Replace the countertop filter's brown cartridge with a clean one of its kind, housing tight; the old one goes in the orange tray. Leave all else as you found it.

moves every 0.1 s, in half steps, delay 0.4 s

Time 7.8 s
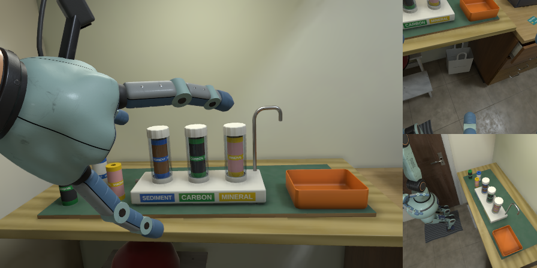C514 R488521320552544573568531433142t500418647i571541647m429541647e397459329

hold
B505498500
B517494500
B531489500
B543485501
B549484501
B549484501
B540486500
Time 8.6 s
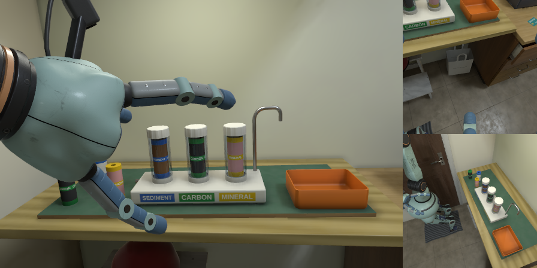C514 R490521326552544573568531434142t500418647i571541647m429541647e400459335

B527490500
B511496500
hold
hold
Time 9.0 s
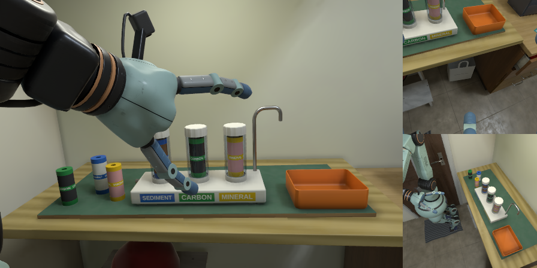C514 R498521348552544573568531433142t500418647i571541647m429541647e407459355

hold
hold
hold
hold
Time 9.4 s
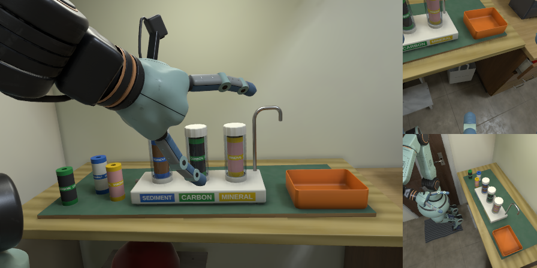C514 R498521349552544573568531434142t500418647i571541647m429541647e408459358

hold
hold
hold
R510502524499504509500t500512500i490494500m510494500
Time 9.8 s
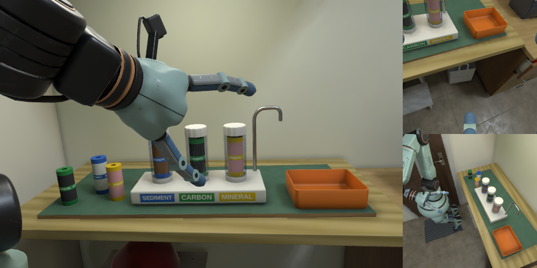C514 R499521349552544573568531434142t500418647i571541647m429541647e408459358

R521506550497508519500
R527508576494512528500t500511500i491495500m509495500
R530508594492514534500t500507499i491495499m509495499
R527508602487514531500t500506500i491495500m509495500
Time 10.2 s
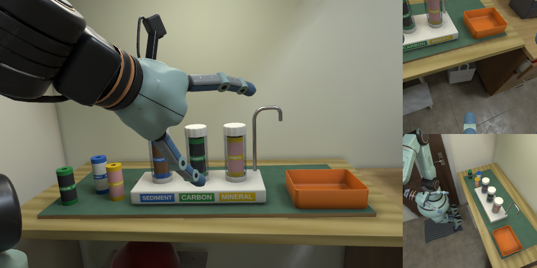C514 R500521351551546573566533433142t500421647i569540647m431540647e407459358

R521508604483510527500t500505500i491495500m509495500
R513508605481506521500t500506500i496498500m504498500
R506508608477502518500t500507500i496498500m504498500
R496508610474498515500t500508500i496498500m504498500
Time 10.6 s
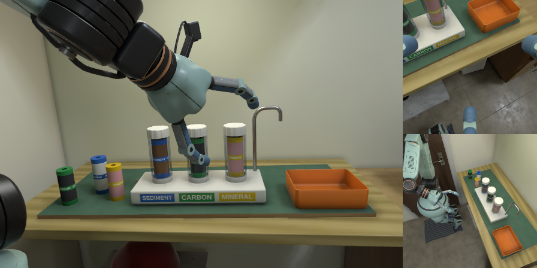C514 R506524373544564563550541424110t500435647i554531647m446531647e399459358

R486508607473494513500t500503500
R474506606473492513500t500505500i489493499m512493499
R465506603473492513500t500501500i499499500m501499500
R453506597476498516500t500502500i495497500m505497500
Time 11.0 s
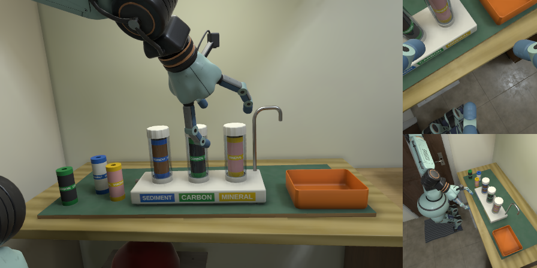C514 R506527393536578551544534417099t500442647i550529647m450529647e399458352

R445506592479504517500i504502500m496502500
R438506586482510520500m497502500
R433504584485518521500
R429504581485526521500
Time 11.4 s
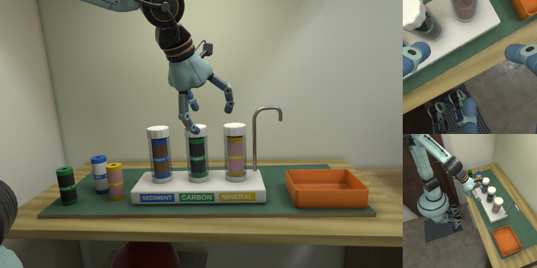C514 R499529414525590535545522413089t500445647i545526647m456526647e407458351

R431506580485530521500
R431506580486536523500
R435506574485542521500
R444504564486550519500
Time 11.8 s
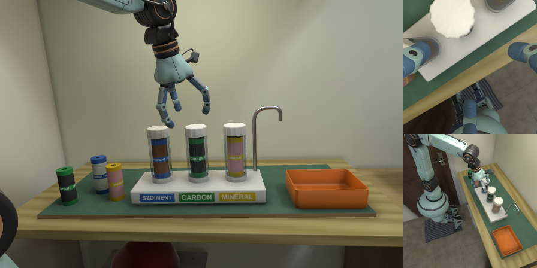C514 R484530432516597520530515406092t500445647i547527646m453527647e415458357

R456506551489556515500
R472512533494550511500
R485518517494540507500
R494514507497524503500
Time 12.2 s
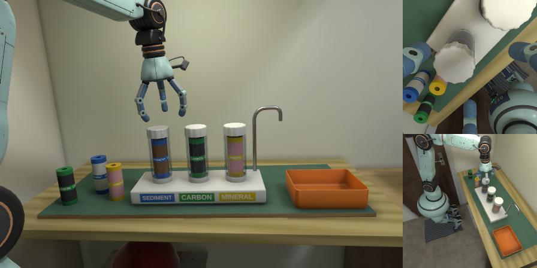C514 R470531447505600505498505400092t500445647i547527646m453527647e422462370

hold
hold
hold
R503518486t500505500i495498500m504498500
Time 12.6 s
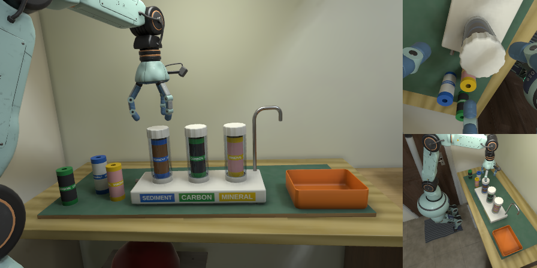C514 R466534452500600500468500405092t500445647i547527646m453527647e424465376

R506538474
R506544478i495498500m504497500
R504538488t500505500i496497500m504497500
R503524497i496497500m504497500
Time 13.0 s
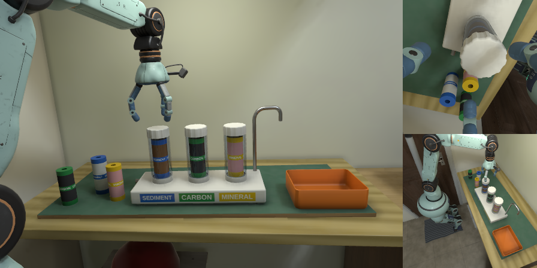C514 R466535451500600500468500405091t500446647i547527646m453527647e424464375

Rt500505500i496497500m504498500
R500500500t500505500i496498500m504498500
Rt500505500i496498500m504498500
Rt500505500i496498500m504497500
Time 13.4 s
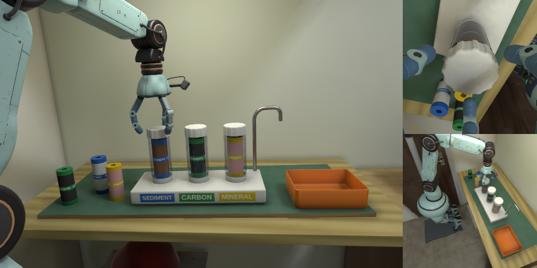C514 R467543448500600500468500405077t500453647i540523646m459524647e424464374

Rt500505500i496498500m504497500
Rt500505500i496498500m505497500
Rt500506500i496498500m505498500
Rt500506500i496497500m505498500
